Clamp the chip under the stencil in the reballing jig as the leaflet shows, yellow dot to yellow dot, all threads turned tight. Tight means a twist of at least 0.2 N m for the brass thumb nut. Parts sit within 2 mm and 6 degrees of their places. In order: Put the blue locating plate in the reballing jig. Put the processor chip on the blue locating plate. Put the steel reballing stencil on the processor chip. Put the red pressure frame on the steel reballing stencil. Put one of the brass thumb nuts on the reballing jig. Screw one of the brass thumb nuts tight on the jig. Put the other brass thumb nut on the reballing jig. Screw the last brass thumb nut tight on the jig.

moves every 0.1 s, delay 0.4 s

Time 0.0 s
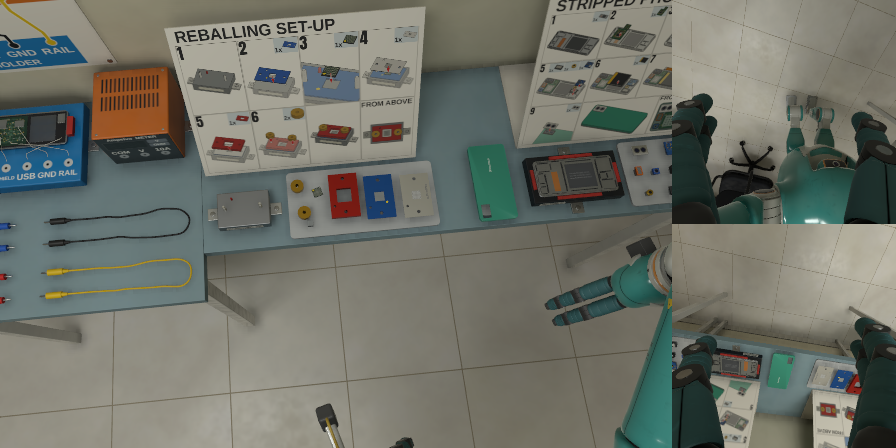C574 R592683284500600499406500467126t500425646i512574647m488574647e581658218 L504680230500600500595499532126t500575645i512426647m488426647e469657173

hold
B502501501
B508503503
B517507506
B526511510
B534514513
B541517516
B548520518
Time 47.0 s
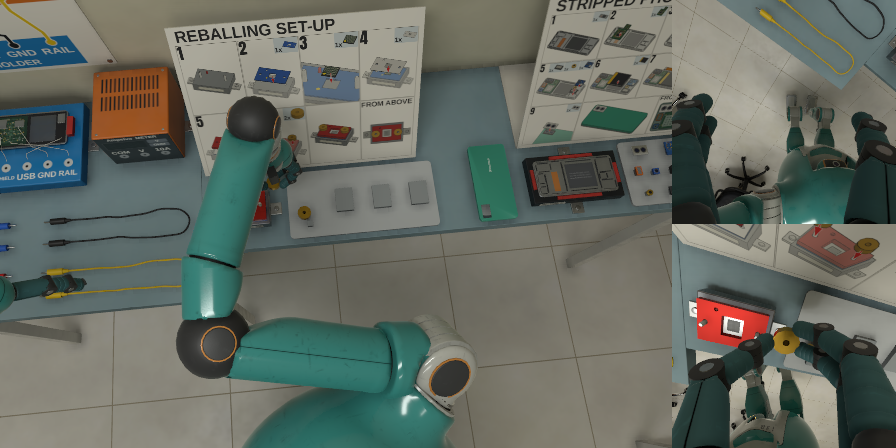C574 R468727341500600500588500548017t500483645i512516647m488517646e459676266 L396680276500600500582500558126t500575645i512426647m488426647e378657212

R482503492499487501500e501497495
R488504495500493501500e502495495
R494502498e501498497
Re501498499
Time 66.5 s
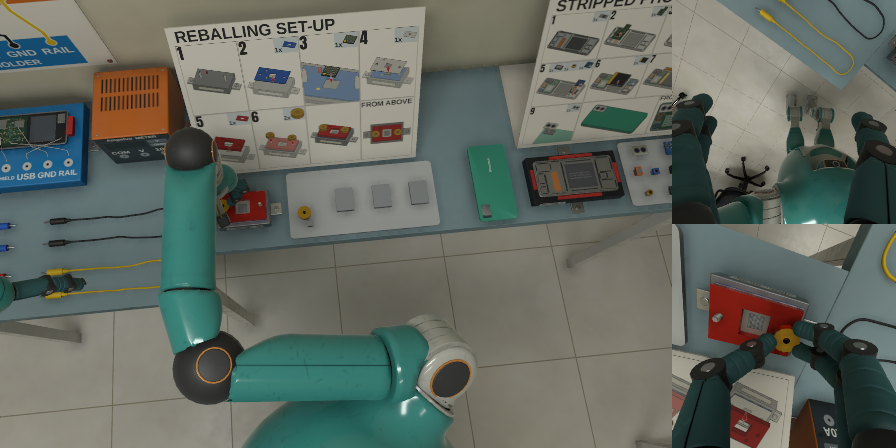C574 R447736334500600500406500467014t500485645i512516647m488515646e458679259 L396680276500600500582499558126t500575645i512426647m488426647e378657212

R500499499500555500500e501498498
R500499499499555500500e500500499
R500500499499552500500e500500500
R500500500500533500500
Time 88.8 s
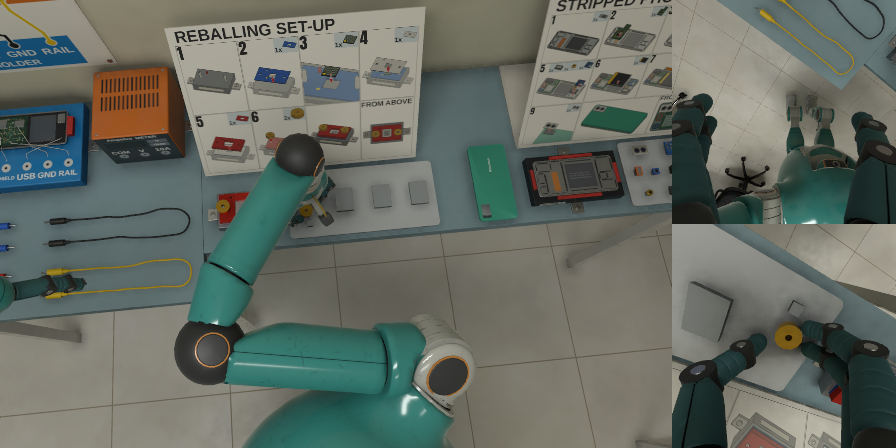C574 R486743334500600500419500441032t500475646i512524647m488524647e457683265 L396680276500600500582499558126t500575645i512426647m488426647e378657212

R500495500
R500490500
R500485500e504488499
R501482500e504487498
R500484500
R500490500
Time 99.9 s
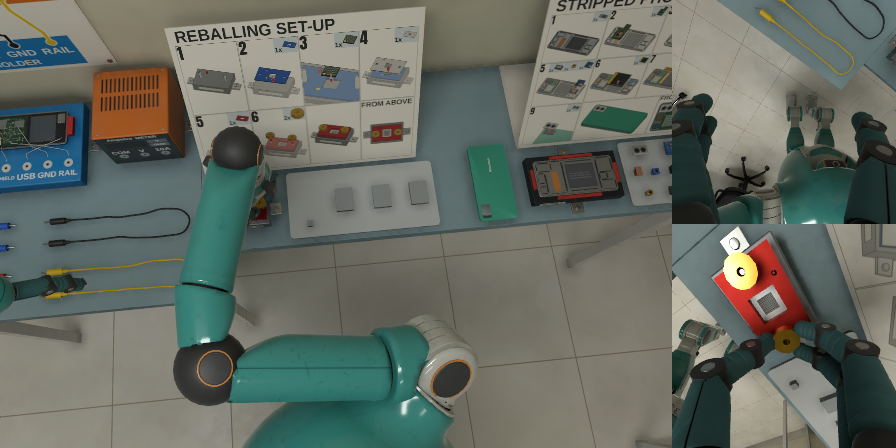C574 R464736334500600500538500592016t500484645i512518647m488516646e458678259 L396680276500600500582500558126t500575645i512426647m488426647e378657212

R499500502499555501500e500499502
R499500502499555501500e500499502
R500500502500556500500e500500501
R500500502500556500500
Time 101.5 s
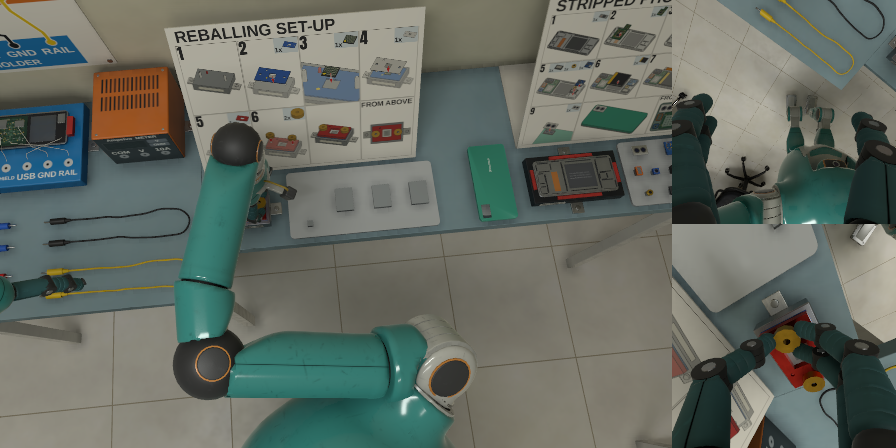C574 R464736335500600500456500410015t500484645i512517647m488515645e458680261 L396680276500600500582499558126t500575645i512426647m488426647e378657212

R501500499500555500500e501498498
R501499499500556500500e501497497
R500500499499556500500e500499499
R500500499499555501500e500499499
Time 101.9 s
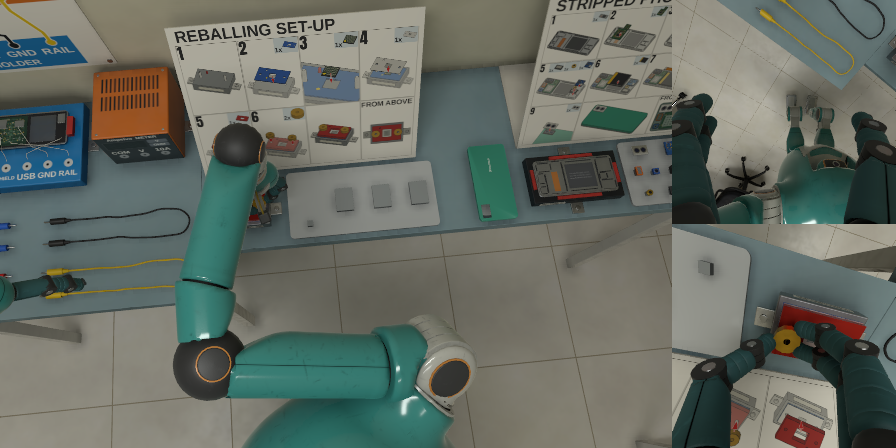C574 R464736335499600500404499471015t500484645i512517647m488515645e458680261 L396680276500600500582499558126t500575645i512426647m488426647e378657212

R500500499500556501500e501498498
R499500499500556500500e501498498
R499499499499552500500e500500499
R499499500499534500500
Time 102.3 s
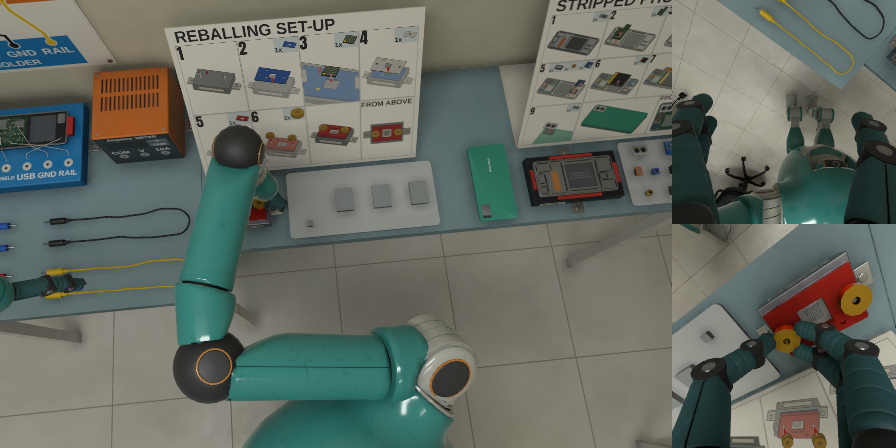C574 R464736335500600500413500550015t500484645i512517647m488515645e458679260 L396680276500600500582499557126t500575645i512426647m488426647e378657212

R500500500
hold
hold
Rt500512495i500489496m500492497
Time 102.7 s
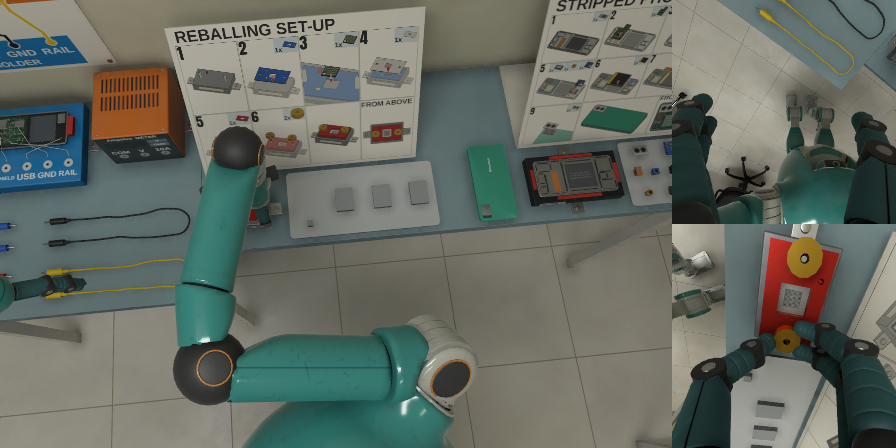C574 R464736334500600500476500597015t500484645i512517647m488515645e458679259 L396680276500600500582499558126t500575645i512426647m488426647e378657212

R500500500500498500500t500501500i500499500m500499500
Rt500499500i500501500m500501500
R500500500500494500500t500498500i500503500m500503500
R500500500500476500500t500497500i500503500m500504500
R501500500501456500500t500495500i500504500m500505500
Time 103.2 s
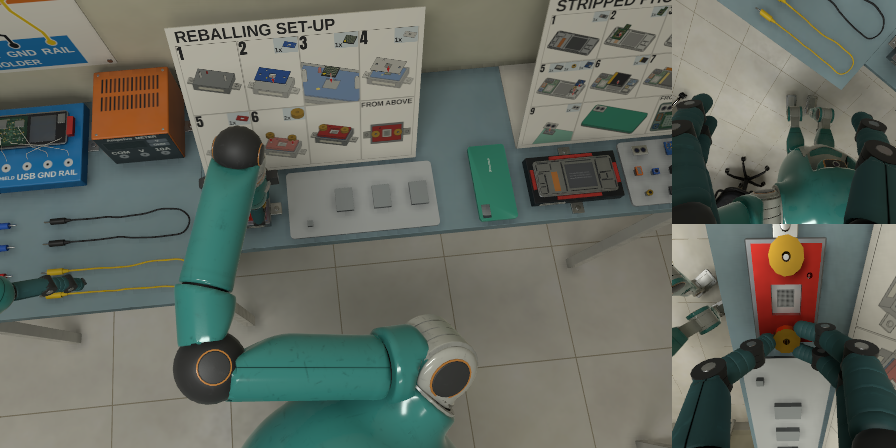C574 R464736334500600500486500599015t500484645i512517647m488515645e458679260 L396680276500600500582500558126t500575645i512426647m488426647e378657212

R501500500501447500500i500502500
R501500501501445500500e500500501
R501500502501444499500m500501501
R501500501501445499500e499503502
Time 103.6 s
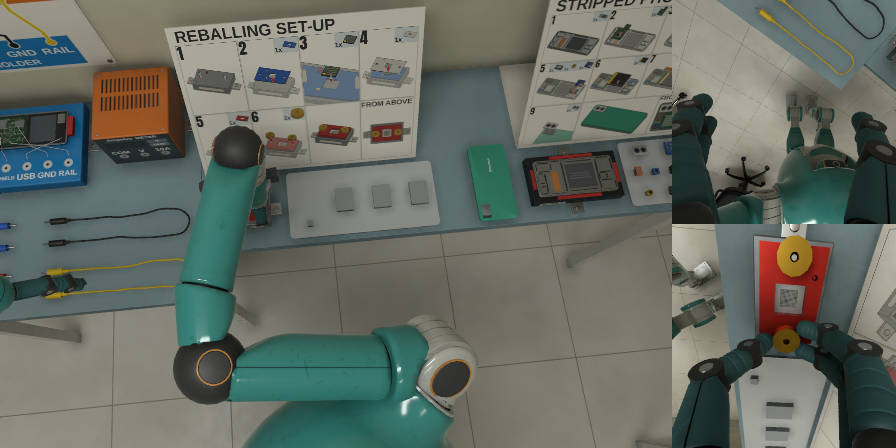C574 R464736334500600500470500595022t500481646i512520647m488518646e458679260 L396680276500600500582500558126t500575645i512426647m488426647e378657212

R500499501500445500500
R500500501500445500500e500500503
R500500501501445499500e499503501
R499500501501445499500
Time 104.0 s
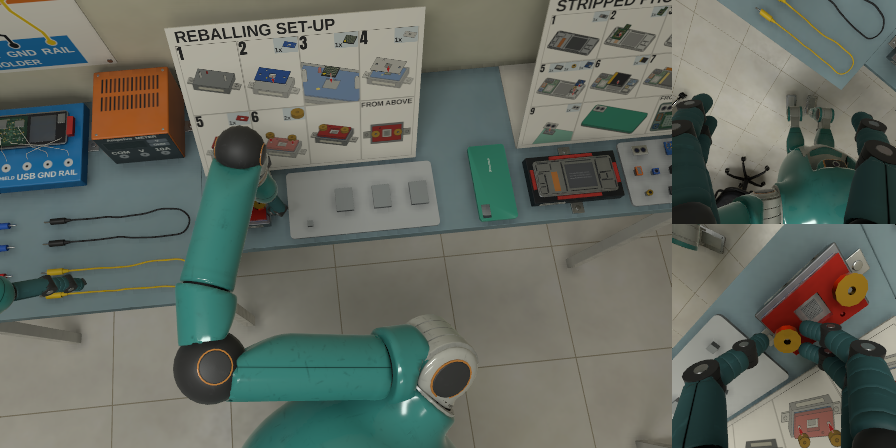C574 R465736335500600500411500545029t500477646i512522647m488522646e458678260 L396680276500600500582500558126t500575645i512426647m488426647e378657212

R499500501500445500500e499503502
R499500501500444500500
R499500501501444500500
R499499501501445500500e499502499
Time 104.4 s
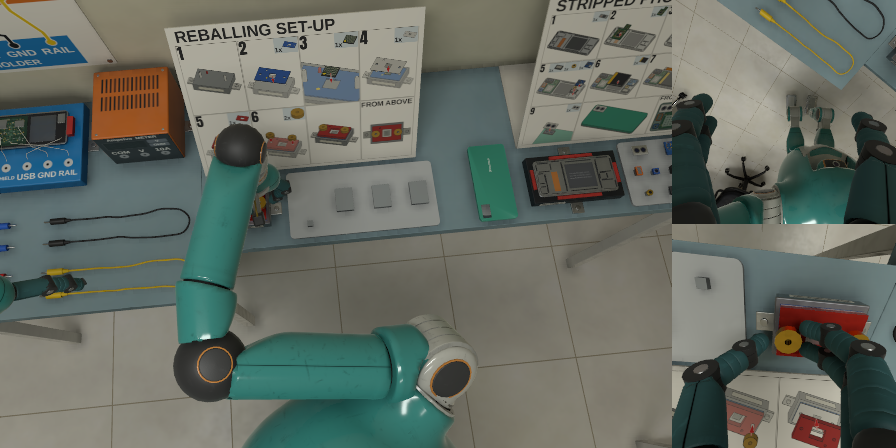C574 R465736335500600500406500466029t500477646i512522647m488522647e458679260 L396680276500600500582500558126t500575645i512426647m488426647e378657212

R499500500501446499500
R498500500500445499500
R498500499500444500500e500500500
R499500499501444500500
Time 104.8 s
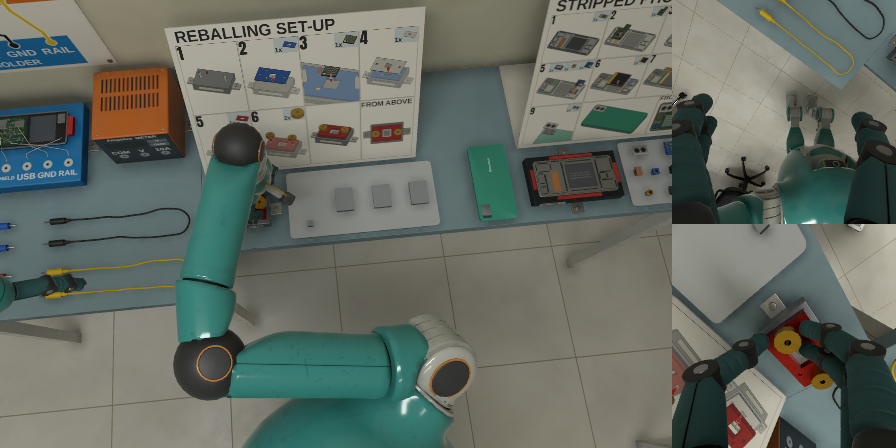C574 R464736336499600500462500408029t500477646i512522647m488522647e458679261 L396680277500600500582500558126t500575645i512426647m488426647e378657212

R499500499501445500500
R499499499500445500500e500500499
R499500499500444500500
R499500499501445500500
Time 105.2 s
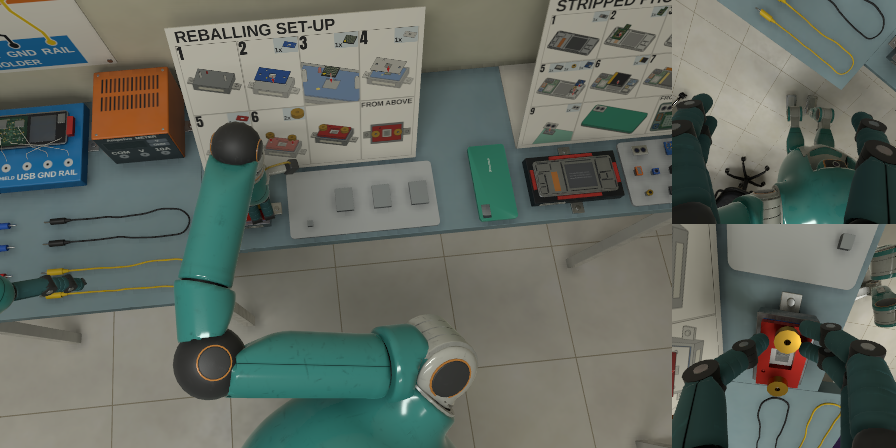C574 R464736335500600500541500409029t500477646i512522647m488522647e458679261 L396680276500600500582500558126t500575645i512426647m488426647e378657212

R500499499501445500500
R501500499501445499500e501498499
R501500499501445500500e499503499
R500500499500445500500
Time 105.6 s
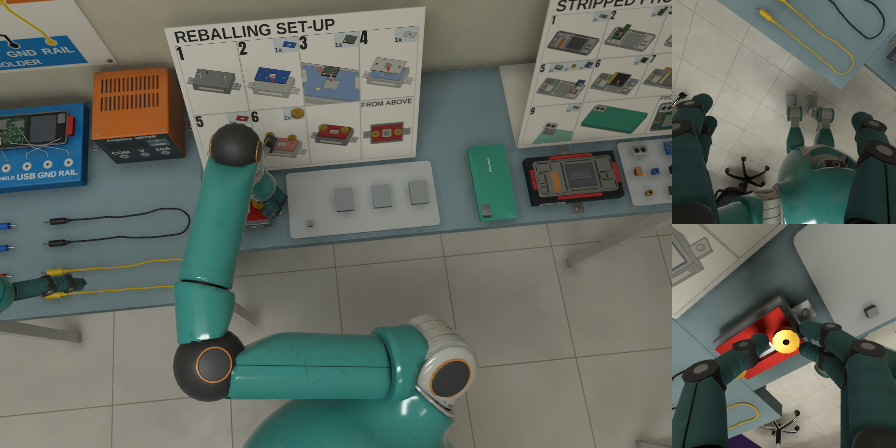C574 R463736335500600500594500467029t500477646i512522647m488522647e458679260 L396680276500600500582500558126t500575645i512426647m488426647e378657212

R501500499500445499500
R501500499501448500500e504490499
R501500499501468500500
R500500500500488500500
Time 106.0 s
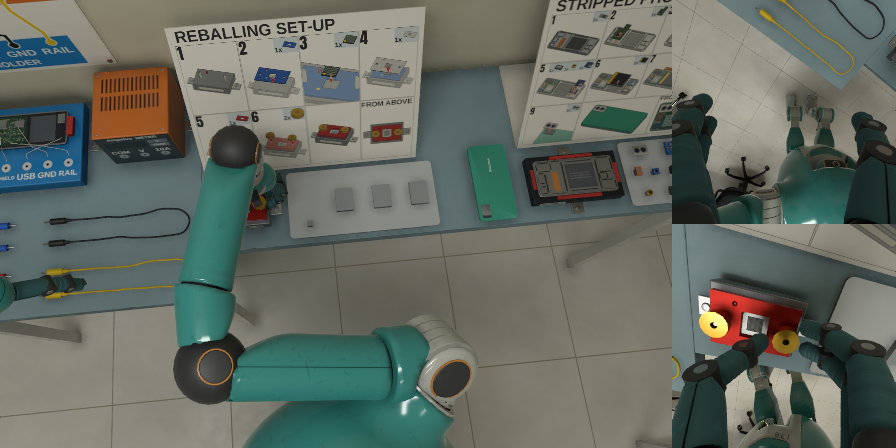C574 R463736335500600500589500546029t500477646i512522647m488522647e458678260 L396680276500600500582500558126t500575645i512426647m488426647e378657212

hold
hold
R500500500500502500500t500505500i500495500m500495500
Rt500506500i500494500
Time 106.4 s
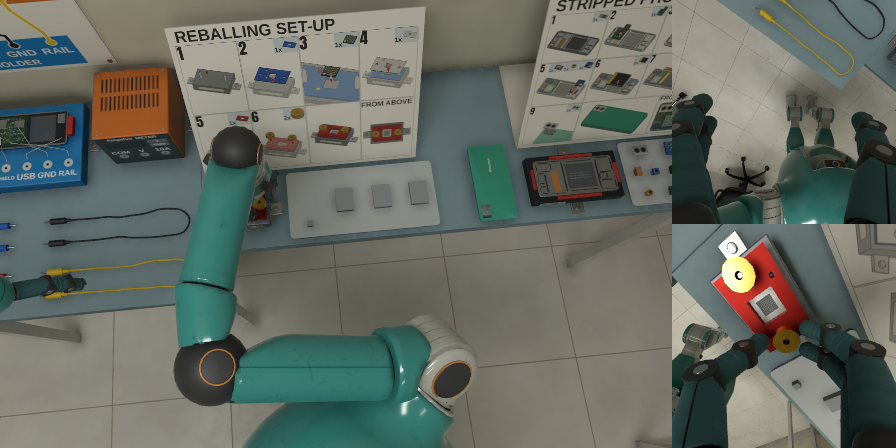C574 R464736334500600500540500592029t500477646i512522647m488522647e459676259 L396680276500600500582500558126t500575645i512426647m488426647e378657212

R500500500500502500500t500506500i500494500m500494500
R500500500500506500500t500506500i500494500m500494500
R500500500500525500500t500501500i500497500m500499500
R499500500499544500500t500510496i500492497m500493497
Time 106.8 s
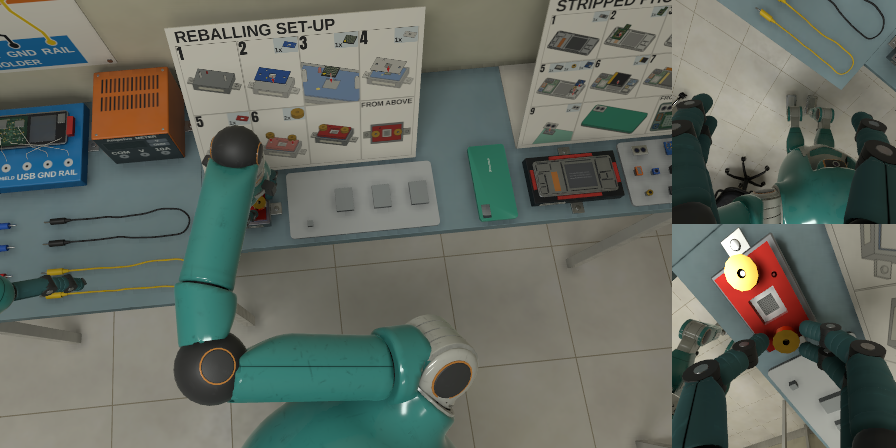C574 R463736334500600500538500592027t500478646i512522647m488521647e459676259 L396680276500600500582499558126t500575645i512426647m488426647e378657212

R499500501499553500500t500519491i500486494m500486494e497508502
R499500501500555500500t500519491i500485493m500486494e499503501
R499500501500555500500i500486494
R500499501500555501500t500520490i500485493m500485494e499503501
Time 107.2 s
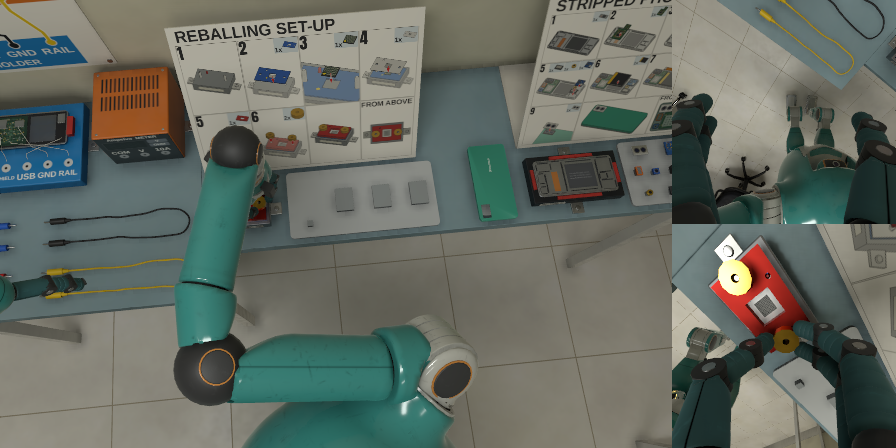C574 R463736334500600500553500585018t500482647i512517648m488517647e459677259 L396680276500600500582500558126t500575645i512426647m488426647e378657212

R500499501499555501500t500522489i500483493m500483493e500500502
R500499502499556501500t500523488i500482492e500499502
R500499502500555500500e500500501
R501499501500556500500e500500500
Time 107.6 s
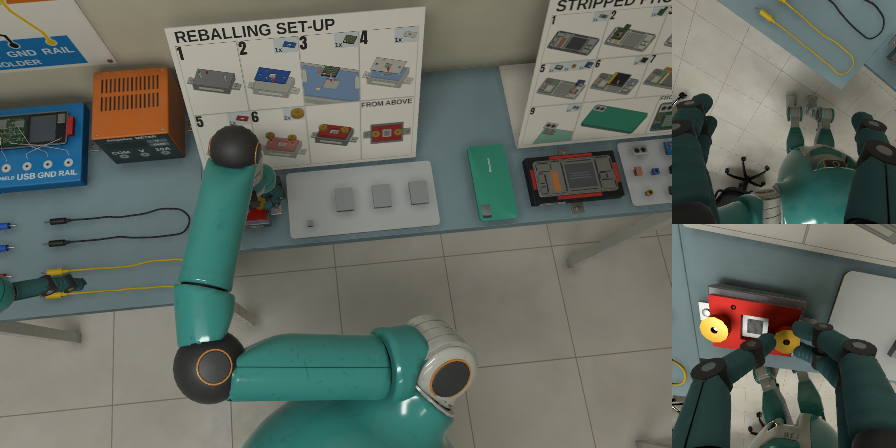C574 R463736335500600500598500521015t500484645i512515647m488516646e458680260 L396680276500600500582500558126t500575645i512426647m488426647e378657212

R501499501500556500500
R501499501499556500500e500500502
R501499501499555500500e501497502
R501499500500555501500e500500500
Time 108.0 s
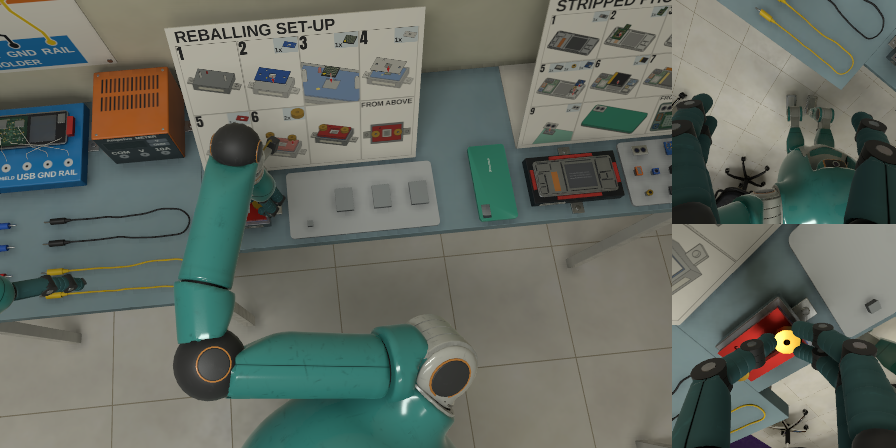C574 R463736335500600500582500443014t500485645i512515646m488516646e458680260 L396680276500600500582500558126t500575645i512426647m488426647e378657212

R501499500500555500500e500500499
R501499500500555500500e500500499
R501499500500555500500e501497500
R501499500500555501500e501497499
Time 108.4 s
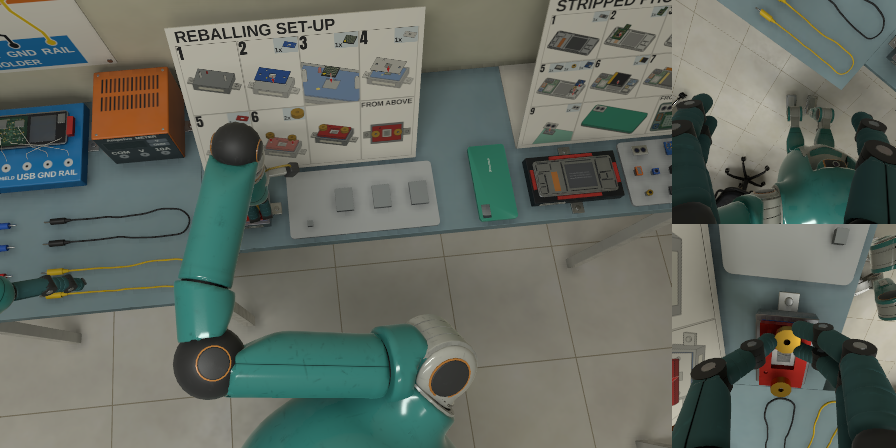C574 R464736335500600499514499401014t500485645i512515646m488516646e458680261 L396680276500600500582500558126t500575645i512426647m488426647e378657212

R501499499500556501500e501498500
R501499499499555500500e500500499
R500499499499555500500e500500501
R500499499500556500500e501497499
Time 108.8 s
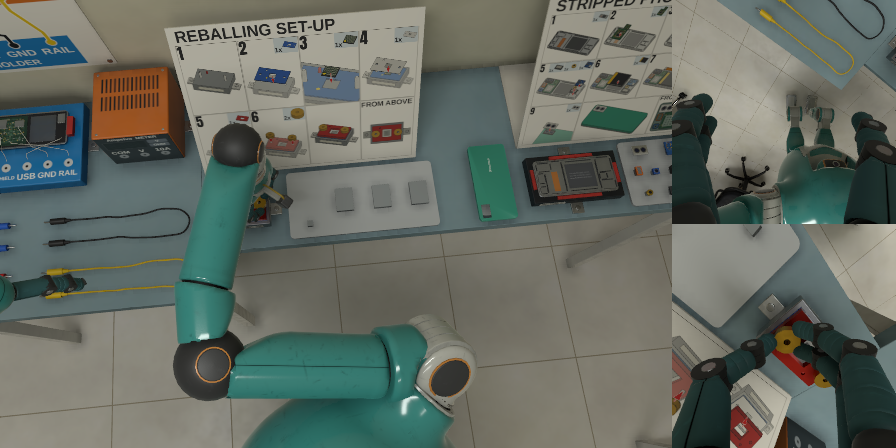C574 R464736335500600500438500421014t500485645i512516646m488516646e458680261 L396680276500600500582499558126t500575645i512426647m488426647e378657212

R500499499500556500500e501497498
R500499500500555500500e501497499
R499499500499555501500e501497500
R499499500499555501500e500500500
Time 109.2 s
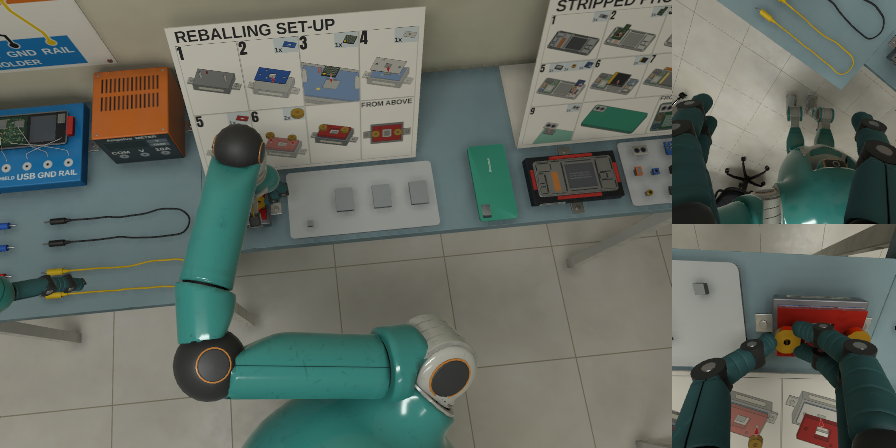C574 R464736335500600499400500492014t500485645i512516646m488516646e458680260 L396680276500600500582499558126t500575645i512426647m488426647e378657212

R499499500500555500500e500500499
R499499500500552500500e501498499
R499499500500533500500
R500499501
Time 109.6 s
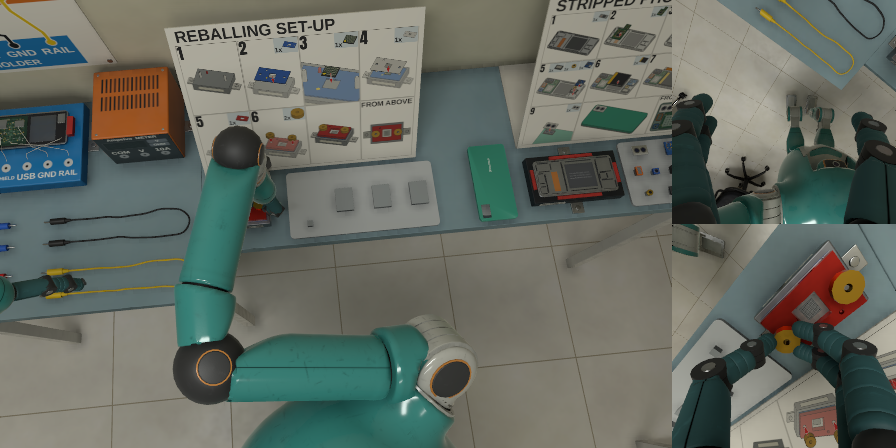C574 R464736334500600500426500567014t500485645i512515646m488516646e458679260 L396680276500600500582499558126t500575645i512426647m488426647e378657212

hold
hold
R500499501500499500500t500512496i500490497m500491497
R500499501500498500500t500499500i500499500m500499500
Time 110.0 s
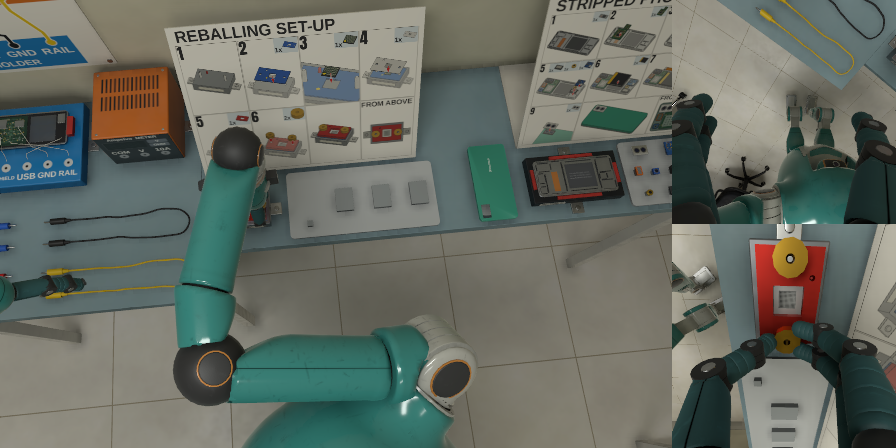C574 R464736334500600500485500599014t500485645i512515646m488516646e458679259 L396680276500600500582500558126t500575645i512426647m488426647e378657212

R500499500500497500500t500499500i500501500m500501500
R501500500500493500500t500498500i500503500m500503500
R501500500500476500500t500498499i500504499m500504499
R501500500500456500500t500496500i500505500m500505500
R501500501500447500500t500495500e500499501
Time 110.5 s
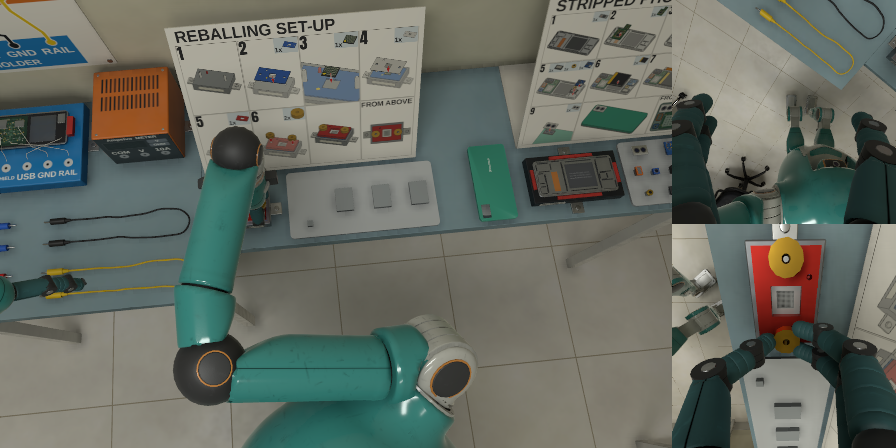C574 R464736334500600500486500599016t500483646i512516647m488516647e458679259 L396680276500600500582499558126t500575645i512426647m488426647e378657212

R501500501500445500500t500497500
R501501501501445500500e499503501
R501500501501445500500
R500500501501445499500e499503501
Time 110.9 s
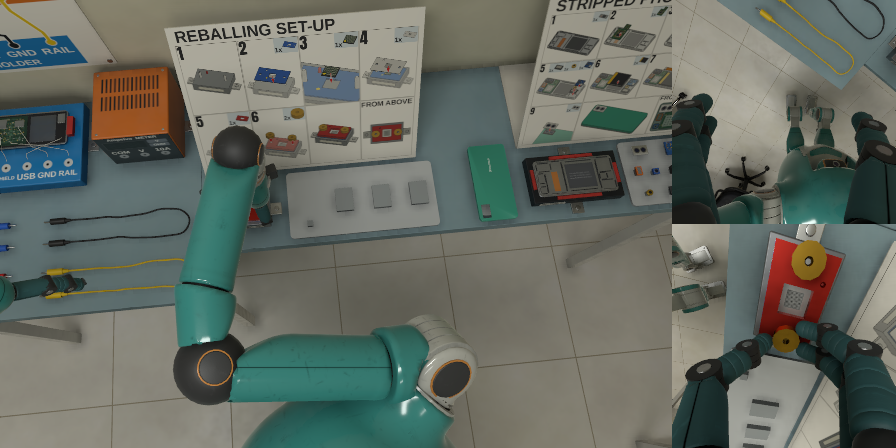C574 R464736334500600500452500588023t500480645i512520646m488520646e459678259 L396680276500600500582500558126t500575645i512426647m488426647e378657212

R500500501501445499500
R500501501500446499500e499503501
R500500501500445500500
R499500501500445500500e499502501
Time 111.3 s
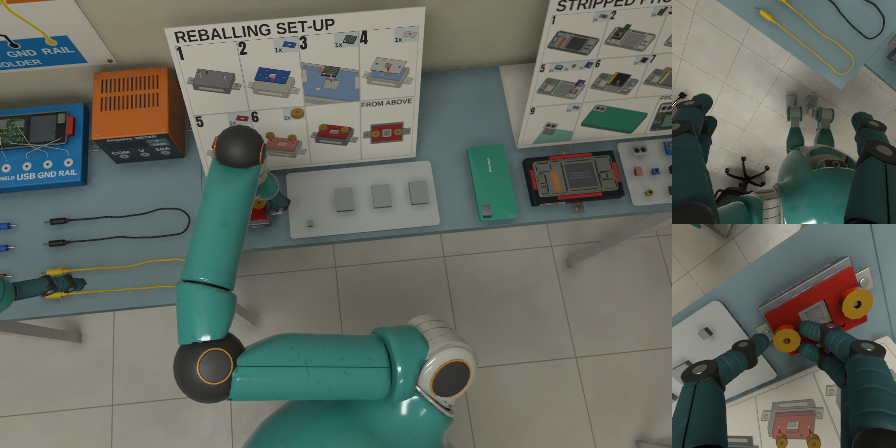C574 R464736335499600500403499526028t500477645i512522647m488522646e458678260 L396680276500600500582500558126t500575645i512426647m488426647e378657212

R499499501501444500500
R499500500501444500500
R499500500501445500500e499503499
R499500500501445499500
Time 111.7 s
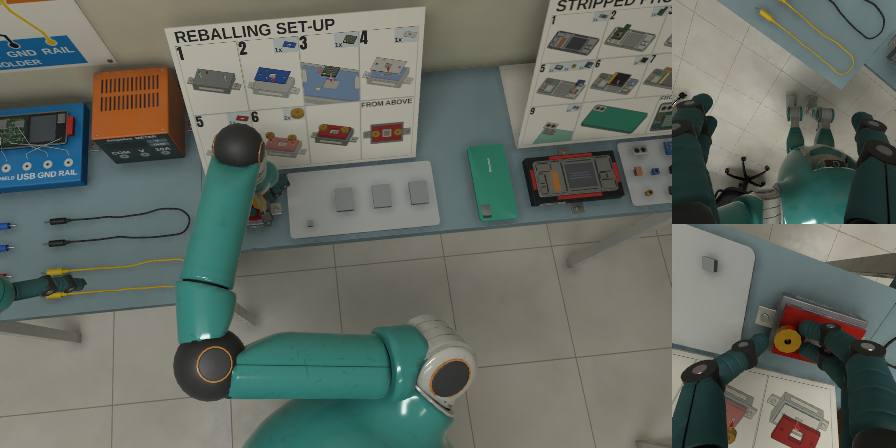C574 R464736335500600500415500447028t500477645i512522647m488522647e458679261 L396680276500600500582500558126t500575645i512426647m488426647e378657212

R498501500500445499500
R498500500500444500500e500500500
R499500500501445500500
R499500499501445500500
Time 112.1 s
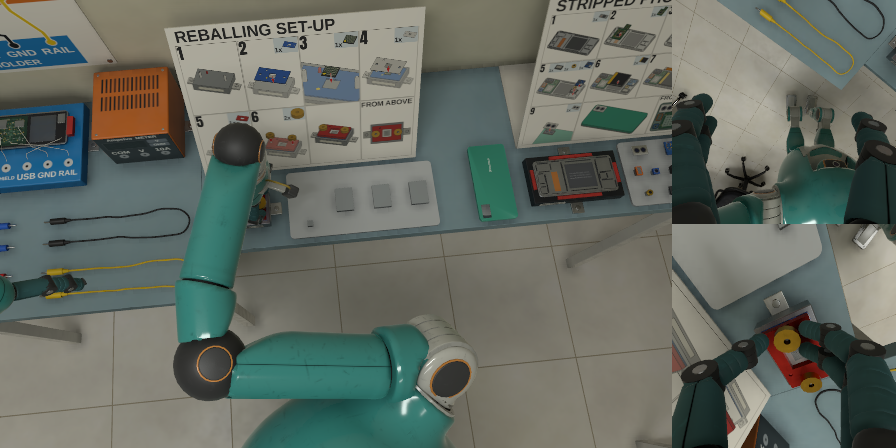C574 R464736335499600500480500402028t500477645i512522647m488522647e458679261 L396680276500600500582500558126t500575645i512426647m488426647e378657212

R499499499501444500500e500500499
R499500499500445500500
R500501499500445499500
R500500499501444500500e501498498
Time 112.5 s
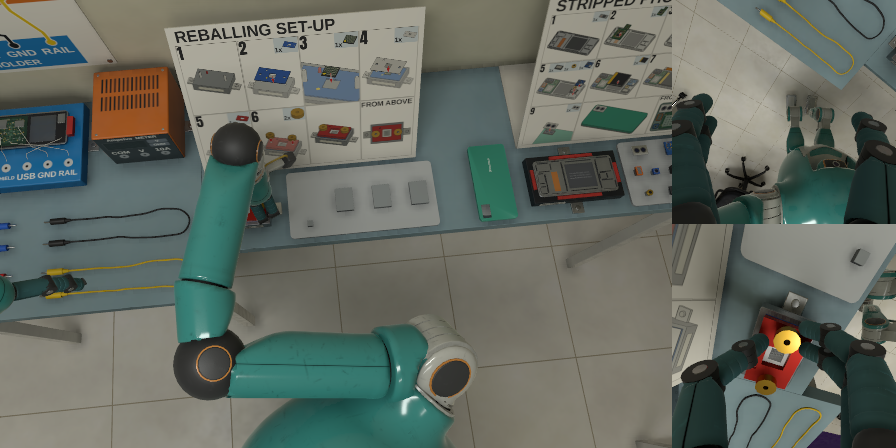C574 R463736335500600500558500418028t500477645i512522647m488522647e458680261 L396680276500600500582500558126t500575645i512426647m488426647e378657212

R500499498501444500500
R500499498501445500500e500500498
R501500499501445500500
R501501499500445499500
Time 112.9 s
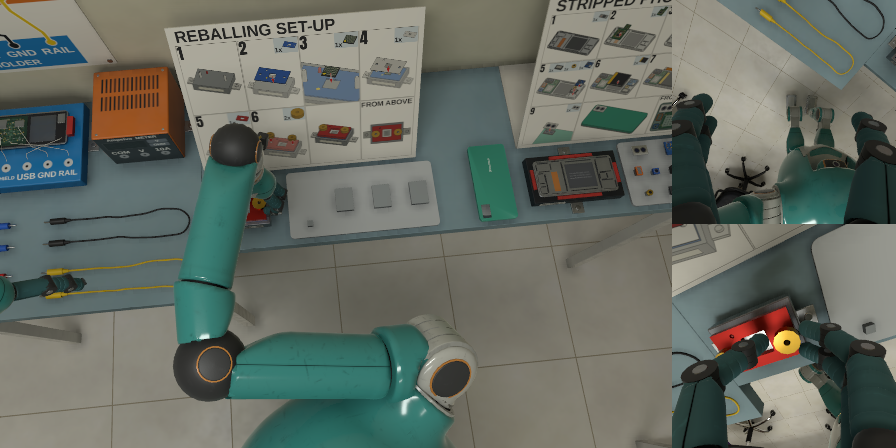C574 R463736335500600500599500486028t500477645i512522647m488522647e458679260 L396680276500600500582499558126t500575645i512426647m488426647e378657212

R501500499500448499500
R501500500500468500500
R501500500500488500500
R500500500500498500500
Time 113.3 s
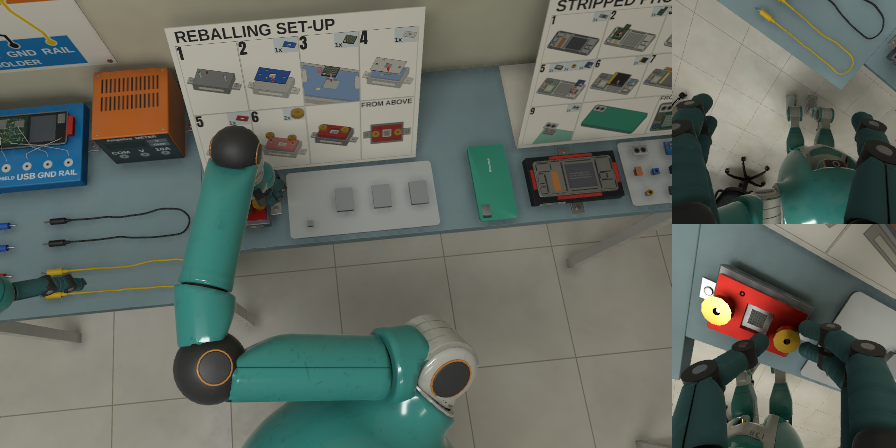C574 R463736334499600500578500563028t500477645i512522647m488522647e458678259 L396680276500600500582499557126t500575645i512426647m488426647e378657212

hold
Rt500504500i500495500m500496500
R500500500500501500500m500495500
R500500500500502500500t500504500i500494500m500495500
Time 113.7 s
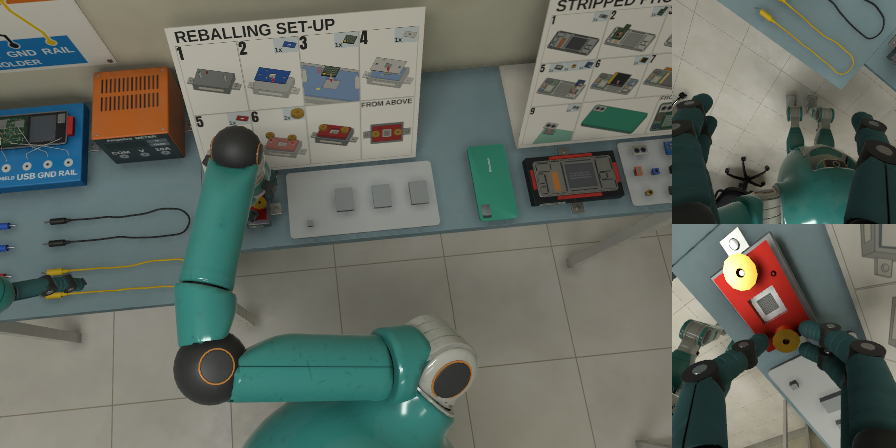C574 R464736334500600500538500593028t500477645i512522647m488522647e459677259 L396680276500600500582500558126t500575645i512426647m488426647e378657212

R500500500500503500500t500504500i500494500m500495500
R500500500500506500500t500504500i500494500m500500499
R499500500500524500500t500503499i500496499m500496499e499503500
R499501500500544500500t500512495i500490495m500489496
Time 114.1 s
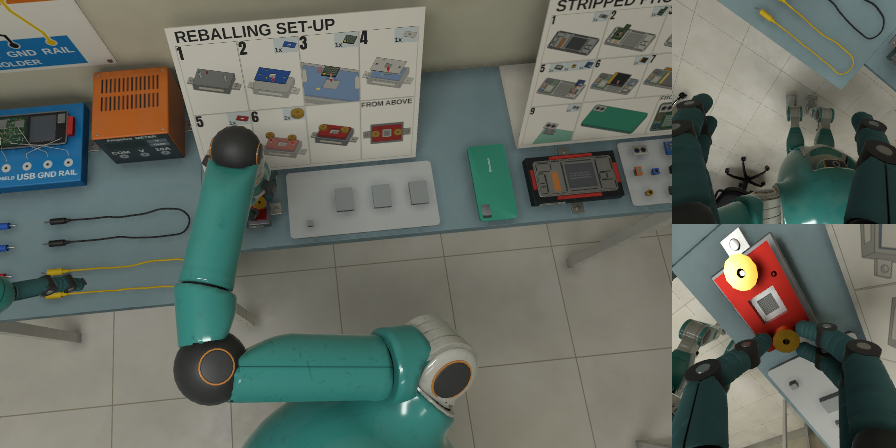C574 R463736334500600500538500592022t500480645i512518647m488519647e459677259 L396680276500600500582499558126t500575645i512426647m488426647e378657212

R499501500499554501500t500516493i500487494m500486495e498506501
R500500500499555501500t500518492i500486494m500485495
R500500501499555500500t500519491i500484493m500484494e499502501
R499500501499555500500t500521489i500483492m500483493e500499501
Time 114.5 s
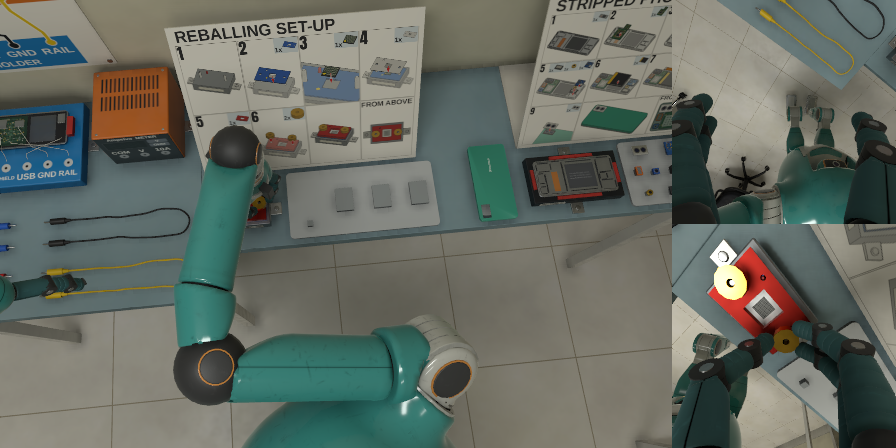C574 R463736334500600500560500580017t500482645i512515647m488518646e459677259 L396680276500600500582499558126t500575645i512426647m488426647e378657212

R500500501500555500500
R500500501500555500500t500521490i500483493e499503500
R500499501500555500500e500500501
R500499501500555501500e500500501
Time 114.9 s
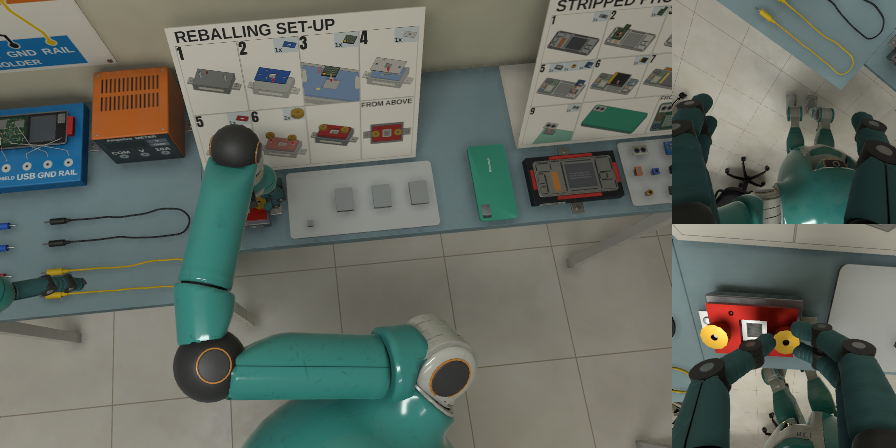C574 R463736335500600500599500510014t500484645i512514646m488516646e458680260 L396680277500600500582499557126t500575645i512426647m488426647e378657212

R500500501500555501500e500500501
R501500501500555501500e500500501
R501499501499556500500e500500501
R501500501499555500500e500500501
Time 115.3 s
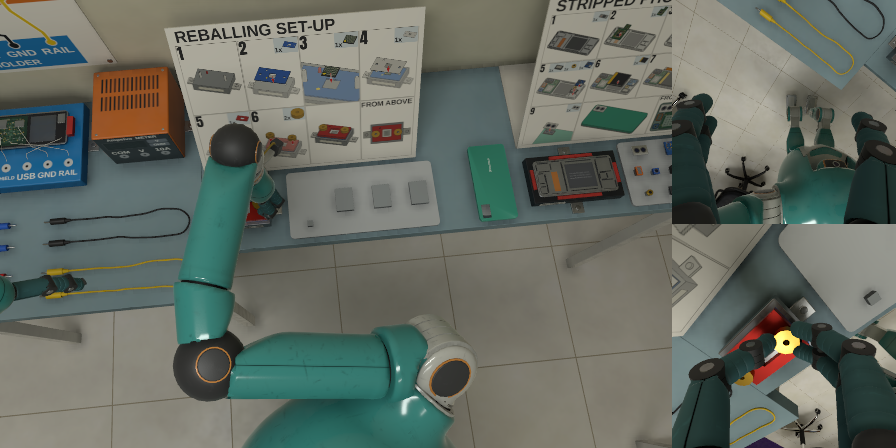C574 R463736335500600500576500435014t500484644i512514646m488516646e458680260 L396680276500600500582500558126t500575645i512426647m488426647e378657212

R501500501500555500500e500500500
R501499500500555500500e500500499
R501500500500556500500e500500498
R501500500500556500500e501497498
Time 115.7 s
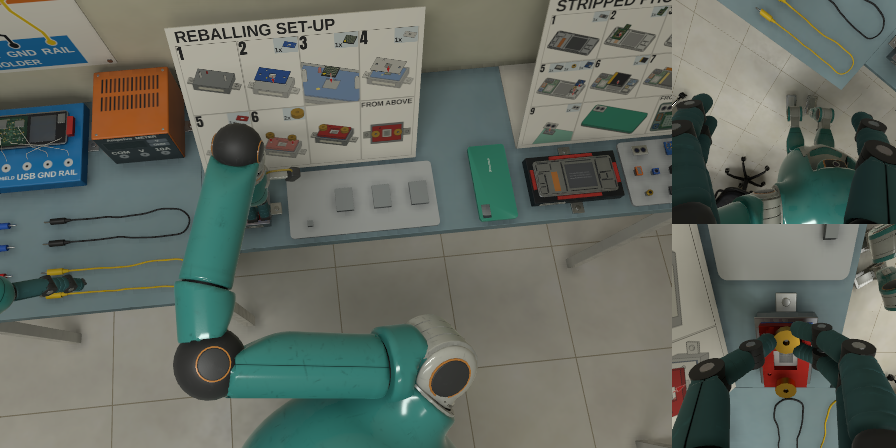C574 R464736335500600499504499400014t500484644i512514646m488516646e458680261 L396680276500600500582499558126t500575645i512426647m488426647e378657212

R501499500500555501500e501497498
R501499500500556501500e500500500
R500500500499556500500e500500500
R500500500499555500500e501497500
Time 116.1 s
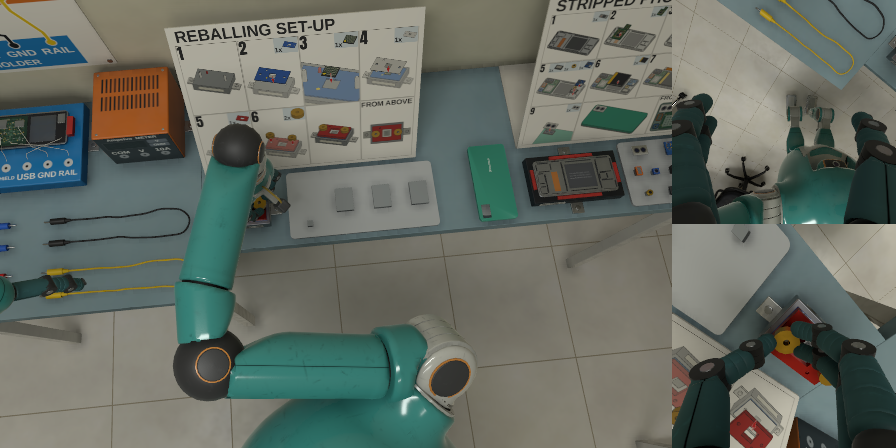C574 R464736335500600500430500428014t500484644i512514646m488516646e458680261 L396680276500600500582499558126t500575645i512426647m488426647e378657212

R500499500500555500500e501497499
R500499500500555500500e501497498
R500500500500555500500e501498499
R500500500500556500500e501498500
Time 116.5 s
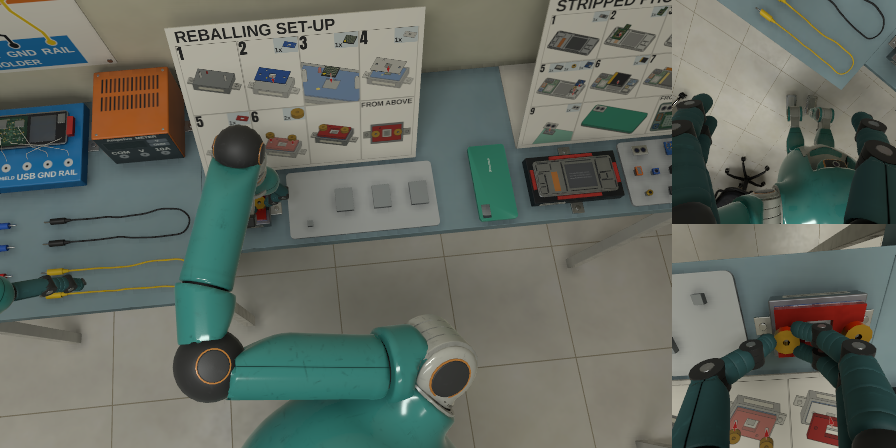C574 R464736335500600499400500502014t500484644i512514646m488516646e458680260 L396680276500600500582499558126t500575645i512426647m488426647e378657212

R500499500499556500500e500500500
R500499500499552501500e500499500
R500500500500533500500
hold
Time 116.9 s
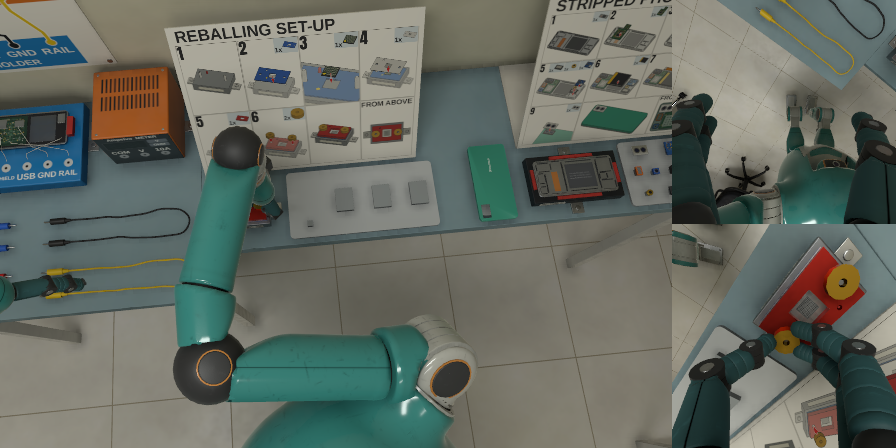C574 R464736334500600500433500574014t500484644i512514646m488516646e458679259 L396680276500600500582499558126t500575645i512426647m488426647e378657212

R501499500500502500500
hold
Rt500516493i500487495m500487495
R501499500500499500500t500505498i500495499m500495499
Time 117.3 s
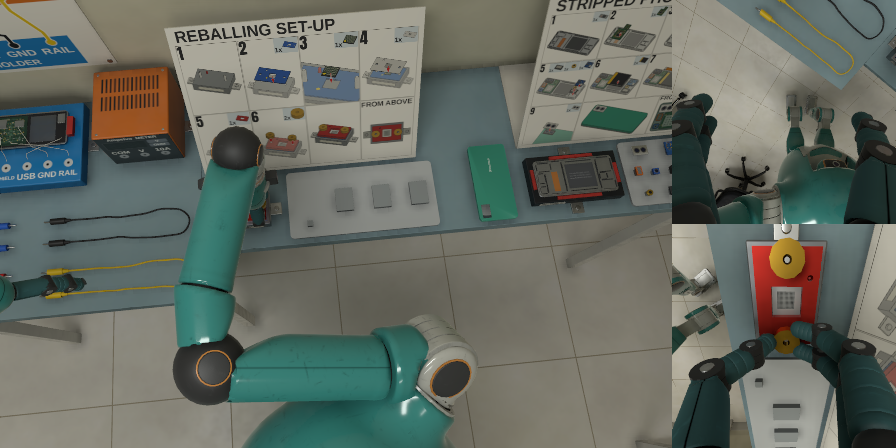C574 R464736334500600500486500599014t500484644i512514646m488516646e458679259 L396680276500600500582499558126t500575645i512426647m488426647e378657212

R501500500500498500500t500499500i500501500m500501500
R501500500500497500500t500498500i500502500m500502500
R501500500500494500500t500497500i500503500m500503500
R501500500500476500500t500497500i500504500m500504500
R501500500500456500500
